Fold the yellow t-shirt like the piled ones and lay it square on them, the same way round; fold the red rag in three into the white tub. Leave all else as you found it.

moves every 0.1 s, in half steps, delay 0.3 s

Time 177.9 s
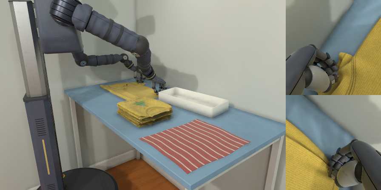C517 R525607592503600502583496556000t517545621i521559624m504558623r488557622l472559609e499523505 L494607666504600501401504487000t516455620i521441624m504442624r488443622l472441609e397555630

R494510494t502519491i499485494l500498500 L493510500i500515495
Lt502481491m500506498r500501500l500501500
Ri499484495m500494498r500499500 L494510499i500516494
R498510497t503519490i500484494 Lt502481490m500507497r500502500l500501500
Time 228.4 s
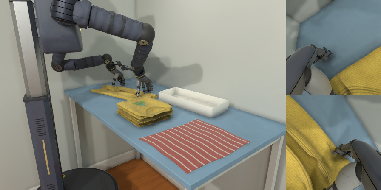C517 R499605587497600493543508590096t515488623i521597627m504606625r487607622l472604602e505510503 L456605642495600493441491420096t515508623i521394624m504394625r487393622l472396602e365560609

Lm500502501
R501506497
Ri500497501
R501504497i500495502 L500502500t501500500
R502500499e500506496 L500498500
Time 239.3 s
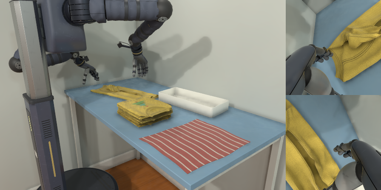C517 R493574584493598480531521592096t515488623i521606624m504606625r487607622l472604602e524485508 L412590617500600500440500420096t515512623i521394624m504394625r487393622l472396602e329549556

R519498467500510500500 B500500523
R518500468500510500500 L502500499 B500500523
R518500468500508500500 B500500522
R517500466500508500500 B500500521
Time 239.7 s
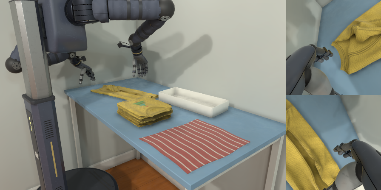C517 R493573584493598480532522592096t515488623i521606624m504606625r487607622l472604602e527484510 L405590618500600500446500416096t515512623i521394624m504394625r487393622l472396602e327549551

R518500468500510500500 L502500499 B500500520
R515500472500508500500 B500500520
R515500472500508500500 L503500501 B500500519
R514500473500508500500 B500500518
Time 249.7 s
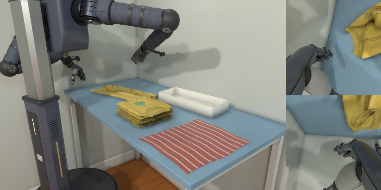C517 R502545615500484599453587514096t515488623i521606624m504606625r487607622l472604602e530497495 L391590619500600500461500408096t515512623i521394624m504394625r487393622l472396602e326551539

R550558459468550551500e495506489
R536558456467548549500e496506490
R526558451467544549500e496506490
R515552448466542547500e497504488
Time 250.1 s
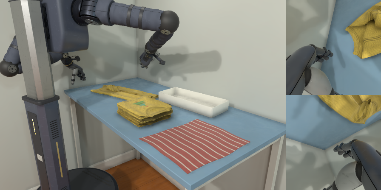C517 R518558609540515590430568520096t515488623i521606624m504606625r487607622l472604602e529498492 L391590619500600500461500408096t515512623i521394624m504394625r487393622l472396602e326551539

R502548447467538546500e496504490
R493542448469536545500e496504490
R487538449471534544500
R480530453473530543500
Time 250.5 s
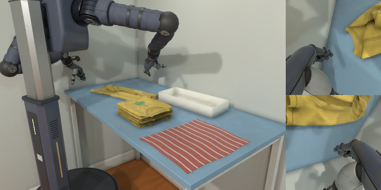C517 R523572597554553566417546531096t515488623i521606624m504606625r487607622l472604602e529499490 L391590619500600500461500408096t515512623i521394624m504394625r487393622l472396602e326551539

R475522456474526542500
R472516459475524539500
R471512464478522537500
R471506469480520536500e496506490
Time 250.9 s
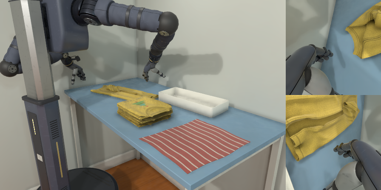C517 R520580585544581539414526544096t515488623i521606624m504606625r487607622l472604602e528500488 L391590619500600500461500408096t515512623i521394624m504394625r487393622l472396602e326551539

R470502471482518532500
R472498475483514529500
R474496481486512527500
R476494484489512524500
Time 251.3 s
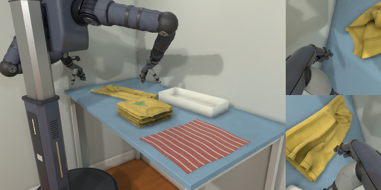C517 R512583577524595519417510555096t515488623i521606624m504606625r487607622l472604602e528500486 L391590619500600500461500408096t515512623i521394624m504394625r487393622l472396602e326551539

R480494487489510521500
R484494489492508517500
R488494491492506514500
R490496495495504510500
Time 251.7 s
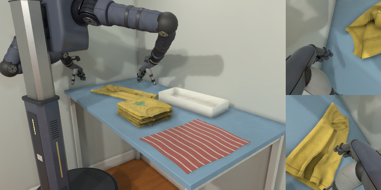C517 R506582572506599509422500562096t515488623i521606624m504606625r487607622l472604602e527500485 L391590619500600500461500408096t515512623i521394624m504394625r487393622l472396602e326551539

R493498497497502507500
hold
hold
hold
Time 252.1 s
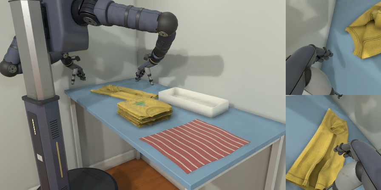C517 R503581570497600504424495565096t515488623i521606624m504606625r487607622l472604602e527500484 L391590619500600500461500408096t515512623i521394624m504394625r487393622l472396602e326551539

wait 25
Ri500497501r500497500l501498501
R500502500t500506502i500493502m500498500r500494500l501496502
R500506500t500503501i500495501m500497500r500497500l500498501
R500508500t500504501i500495500m500495500r500496500
R500510500t500504500m500495500r500497500
R503514501t500505500i500496500m500495500r500495500l500497502
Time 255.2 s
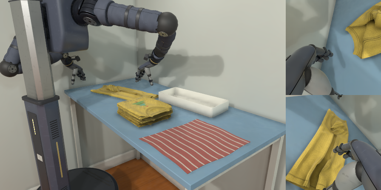C517 R503581570496600504424495565096t515491624i521601626m504605625r487602622l472601604e527500484 L391590619500600500461500408096t515512623i521394624m504394625r487393622l472396602e326551539

R503516501t500504500m500495500r500496500l500495503
R503518501t500504500i500496500m500495500r500495500l501494503
R503520501t500504500m500495500l501497501
R503522501t500506501i500498500m500498500r500495500l500496502
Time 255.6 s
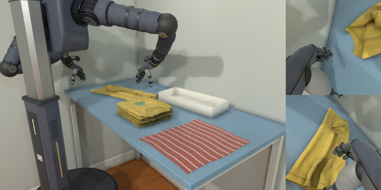C517 R503584570496600504424495565087t515496624i521596625m504599625r487598622l472600605e527501485 L391590619500600500461500408096t515512623i521394624m504394625r487393622l472396602e326551539

R504522502t500517501i500492501m500496500l500497501
R503524501t500504500i500495500m500495500r500495500l500497501
R503524501m500495500l500498501
R501524502t500497499i500501499m500498500r500495500l500496501
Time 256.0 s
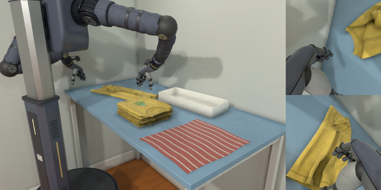C517 R504589570496600504424495565077t515502625i521593626m504594625r487592622l473593608e527503486 L391590619500600500461500408096t515512623i521394624m504394625r487393622l472396602e326551539

R501524502t500511499i500495500m500496500
R502524499t500503500i500495500m500495500r500495500l500495500
R500524500501500502500t500502500m500495500
R501522502t500501500i500496500m500495500r500495500l500496500
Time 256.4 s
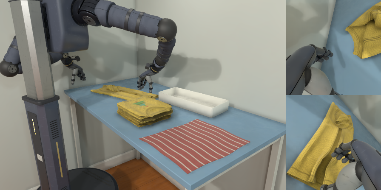C517 R505594571496600504424495565067t515507625i521588625m504590625r487587622l473589609e527506488 L391590619500600500461500408096t515512623i521394624m504394625r487393622l472396602e326551539

R501520502t500499500i500499500m500499500r500497500
R503518501t500507500i500496500m500498500r500496500l500496500
R500516500t500502500m500497500r500497500
R500514500t500504500i500495500m500495500r500495500l500496500
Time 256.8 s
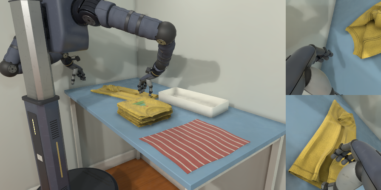C517 R505599571495600504425494565056t515512625i521582625m504583625r487582622l473584609e526509490 L391590619500600500461500408096t515512623i521394624m504394625r487393622l472396602e326551539

R500512500t500503500i500496500m500495500l500497500
R500510500m500495500
R500506500t500506499i500497500m500499500
R500504500t500501500i500499500m500498500
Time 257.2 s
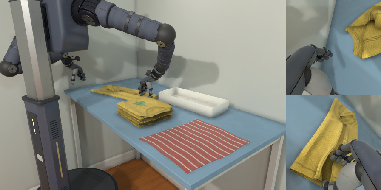C517 R505603571495600504425494565048t515515625i521577625m504580625r487577622l473579609e526511491 L391590619500600500461500408096t515512623i521394624m504394625r487393622l472396602e326551539

R500504500
R500506500
R498506501
R498506501
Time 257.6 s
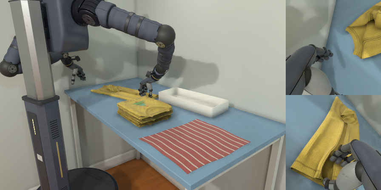C517 R505604571496600504424494565041t515519624i521575625m504576625r487576622l473578609e526512491 L391590619500600500461500408096t515512623i521394624m504394625r487393622l472396602e326551539

R500506500
R500506500
hold
hold
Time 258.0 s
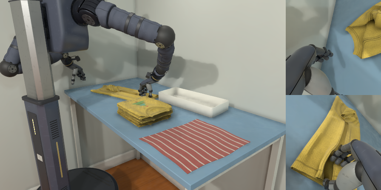C517 R505605571496600504424494565042t515518625i521575625m504575625r487576622l473578609e525513492 L391590619500600500461500408096t515512623i521394624m504394625r487393622l472396602e326551539

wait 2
R500504500
R500506500
hold
R499506498498500501500t499500499
hold
R500506500
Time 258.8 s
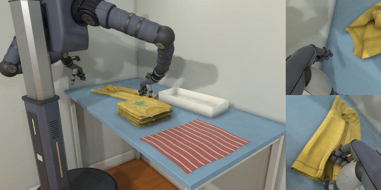C517 R505606571496600504425494565042t515518625i521575625m504575625r487576622l473578609e525513492 L391590619500600500461500408096t515512623i521394624m504394625r487393622l472396602e326551539

R500506500
Rt500500501
hold
hold
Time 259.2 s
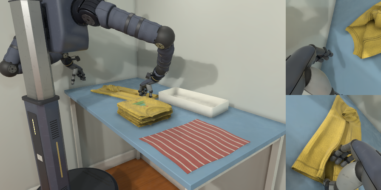C517 R505606571496600503425495565042t515518624i521575625m504575625r487576622l473578609e525513492 L391590619500600500461500408096t515512623i521394624m504394625r487393622l472396602e326551539

Rm499500500
hold
hold
hold
hold
hold
Rt501500500m501500500
hold
hold
hold
Rt500500501
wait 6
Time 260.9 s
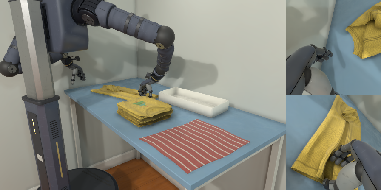C517 R505606571496600503425495566042t515518625i521575625m504575625r487576622l473578609e525513492 L391590619500600500461500408096t515512623i521394624m504394625r487393622l472396602e326551539

Rt500499500
hold
hold
hold
Rt500499499
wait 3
Rt500501501i500498500r500494500l500494500
Rt500507500i500495500m500498500
R498506501501500502500t501515498i500492498m500496499l500495500
R497506502t502524494i500488497m500493498r500497500l500497500
Rt502521494i500489497m500492498r500497500l500497500
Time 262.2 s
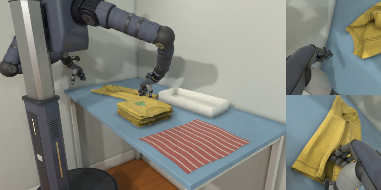C517 R505606571496600503425495565041t515519624i521574625m504575625r487573622l472575609e525513492 L391590619500600500461500408096t515512623i521394624m504394625r487393622l472396602e326551539

R497502502501500502500t501511497i500493499m500494499r500496500l500496500
R497502502t500502500m500495500r500495500l500495500
R497504502501500502500t499496503i500500501m500498501r500495500l500495500
Rt499495503m500498501r500496500l500496500
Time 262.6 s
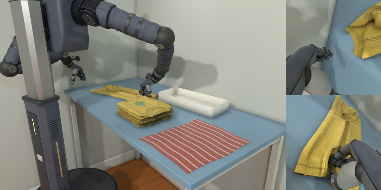C517 R505607571495600503425494565008t517542619i521561623m504568623r487568622l472570609e525514493 L391590619500600500461500408096t515512623i521394624m504394625r487393622l472396602e326551539

R498504501t499494503i500501501r500497500l500497500
R498504501m500499501r500497500l500497500
R498504501501500502500t499495502i500501501r500497500
R498506501t500499501i500499501m500499501l500498500
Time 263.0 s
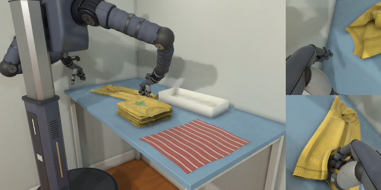C517 R504607572494600504425493565009t516539621i521560623m504564624r487562622l472564609e525515493 L391590619500600500461500408096t515512623i521394624m504394625r487393622l472396602e326551539

R498506501r500498500
R497506502t500504499i500496499m500498500r500498500l500498500
Rt500504499i500496499r500498500l500498500
R496504500501500502500t500507498i500495499m500497500r500498500
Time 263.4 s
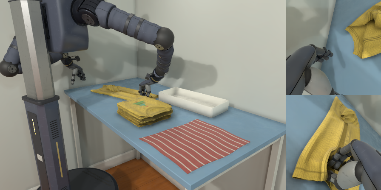C517 R503607572493600505425492565009t516537622i521560625m504562624r487560622l472562609e525515493 L391590619500600500461500408096t515512623i521394624m504394625r487393622l472396602e326551539

Ri500496499l500498500
R498504501t501511496i500493498m500497500r500499500
R497504502t501511496m500497500r500498500l501498500
Rt502516494i499491497m500495499
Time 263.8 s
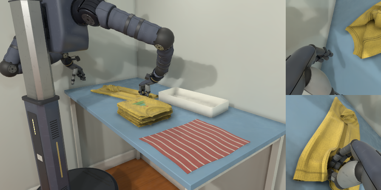C517 R503607573493600506425491565003t516540622i521557624m504559624r487557622l472559609e525515493 L391590619500600500461500408096t515512623i521394624m504394625r487393622l472396602e326551539

R497506502501500502500i499490497r500498500l500498500
Rt502520491i499487495m500494498
R497504499r500498500l500498500
R498504501t502522490i500485494m500494498
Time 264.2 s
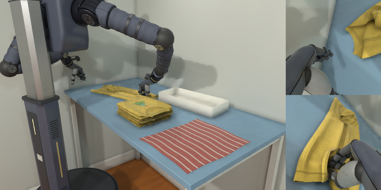C517 R502607573493600506425491565000t516542622i520557624m504557624r487555622l473557609e525515493 L391590619500600500461500408096t515512623i521394624m504394625r487393622l472396602e326551539

R497504502
R497504502501498502500t502522489i500484494r500499500l500499500
Rt502522489m500494498r500499500l500498500
R499506498500500500500t502522489i498483493
Rt502522489r500499500
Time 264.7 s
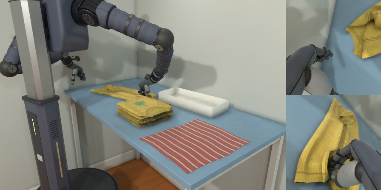C517 R502607573492599507425490566000t517543622i521557625m504556623r487553622l472555609e525516493 L391590619500600500461500408096t515512623i521394624m504394625r487393622l472396602e326551539

R499504498t502522489m501494498
hold
hold
Rl500499500
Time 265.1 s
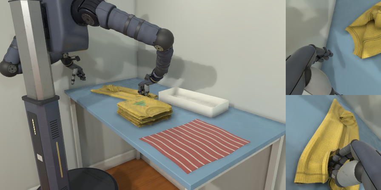C517 R502607574491599507425489565000t516544622i522557625m504554623r488551621l472553609e525516493 L391590619500600500461500408096t515512623i521394624m504394625r487393622l472396602e326551539

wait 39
R498482501495500496500
R497462502493500493500
R494454506495500492500i498482493
R490454506493498493500
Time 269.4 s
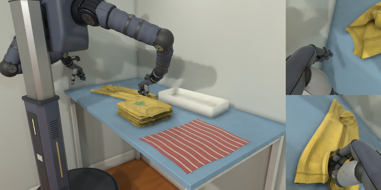C517 R502606574492599507425489565000t516544622i522557625m504554624r488551621l472552609e525516493 L391590619500600500461500408096t515512623i521394624m504394625r487393622l472396602e326551539

R487452510493498493500t503522489r500499500
R486454511494498494500t503523489
R483456515494500494500
R480456517493500493500m500494497
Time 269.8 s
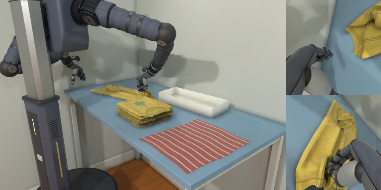C517 R500597575498600502424497565000t516544622i520556626m504554624r487551621l472552609e527510493 L391590619500600500461500408096t515512623i521394624m504394625r487393622l472396602e326551539

R477458519493498493500t503523488i499481492m500493497l500499500
R475460520494498494500r500499500
R473460521496500493500e508484528
R472462522496500493500e507488534
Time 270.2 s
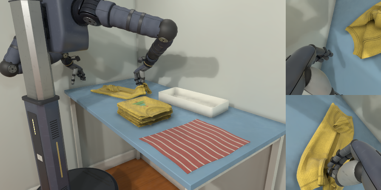C517 R497587578503600497424504564000t515544622i520557626m504554624r487550621l472552609e528507494 L391590619500600500461500408096t515512623i521394624m504394625r487393622l472396602e326551539

R468464525494498494500
R465466527493498493500
R464468529495498492500
R462470530496500493500
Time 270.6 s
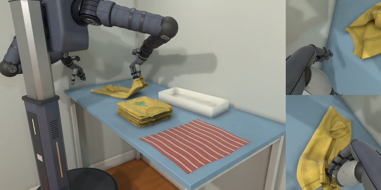C517 R491579583508599493424511564000t515544622i516557626m503553624r487549621l472551609e530504500 L391590619500600500461500408096t515512623i521394624m504394625r487393622l472396602e326551539

R461472532494500494500
R461476532493498493500
R460478534495498492500
R457480534494500494500
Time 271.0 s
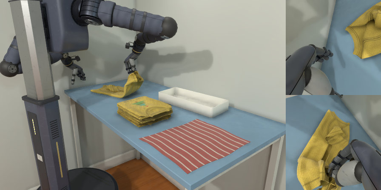C517 R483572589514598489424518562000t515544622i516557626m503553624r488549621l472551609e530504510 L391590619500600500461500408096t515512623i521394624m504394625r487393622l472396602e326551539

R457482534494500494500
R457486534496498493500e483494572
R456490535495498492500
R459492533496500493500
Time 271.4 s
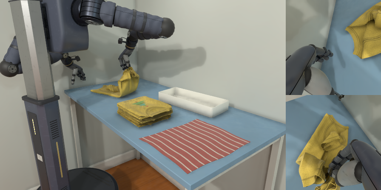C517 R474567596519597484425525561000t515544622i516557626m503553624r488549621l472551609e529504524 L391590619500600500461500408096t515512623i521394624m504394625r487393622l472396602e326551539

R473496521498500497500
hold
hold
hold
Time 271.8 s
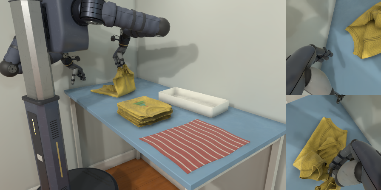C517 R466565603524595481426531559000t515544622i516557626m503553624r488549621l472551609e525504538 L391590619500600500461500408096t515512623i521394624m504394625r487393622l472396602e326551539

hold
hold
hold
hold
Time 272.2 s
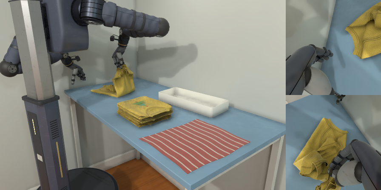C517 R466565603524595481425531559000t515544622i516557626m503553624r488549621l472551609e525504540 L391590619500600500461500408096t515512623i521394624m504394625r487393622l472396602e326551539

hold
hold
hold
hold
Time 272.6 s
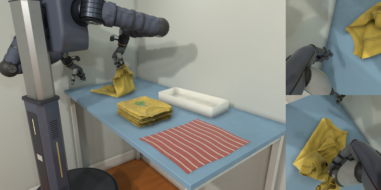C517 R465565603524595481425531559000t515544622i516557626m503553624r487549621l472551609e525504540 L391590619500600500461500408096t515512623i521394624m504394625r487393622l472396602e326551539

hold
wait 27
R481496514497500495500
R462494530493498493500
R453496538493498493500
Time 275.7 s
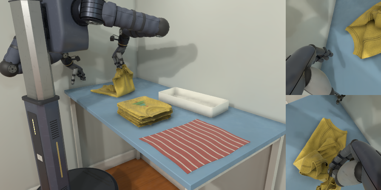C517 R466565603524595481425531559000t515544622i516557626m503553624r487549621l472551609e525504540 L391590619500600500461500408096t515512623i521394624m504394625r487393622l472396602e326551539

R453502538495500492500
R456506535496500493500
R459510533496498493500
R461514532496498493500
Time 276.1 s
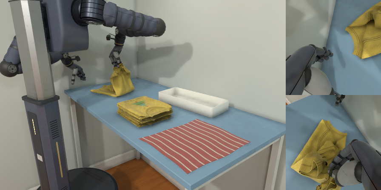C517 R459564608528593477426536557000t515544622i516557626m503553624r488549621l472551609e520504550 L391590619500600500461500408096t515512623i521394624m504394625r487393622l472396602e326551539

R461516532495498492500e455498552
R460518530495500492500
R461520529496500493500
R465524527496498493500
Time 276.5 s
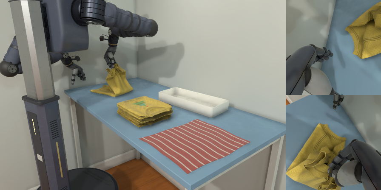C517 R450566615533591474428542555000t515544622i516557626m503553624r488549621l472551609e511505563 L391590619500600500461500408096t515512623i521394624m504394625r487393622l472396602e326551539

R468526527496498493500
R468530525496500493500
R470532523496500493500
R472532522496498493500e450524522
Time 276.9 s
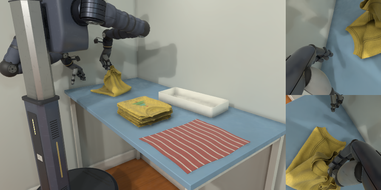C517 R442571622539587470430549553000t515544622i516557626m503553624r488549621l472551609e500506572 L391590619500600500461500408096t515512623i521394624m504394625r487393622l472396602e326551539

R475534520496498493500e448536516
R478538518496498493500e448540511
R479540515495498492500e446540508
R481540514495500492500e445536506
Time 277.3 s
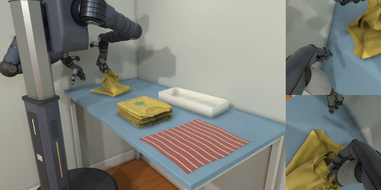C517 R436578627543584467433554550000t515544622i516557626m503553624r488549621l472551609e489510579 L391590619500600500461500408096t515512623i521394624m504394625r487393622l472396602e326551539

R486538511496500493500e452534502
R492524505e471522499
hold
R502500499502498499500
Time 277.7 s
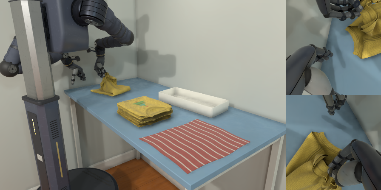C517 R432586631548580464436560547000t515544622i516557626m503553624r488549621l472551609e477518581 L391590619500600500461500408096t515512623i521394624m504394625r487393622l472396602e326551539

hold
hold
hold
hold
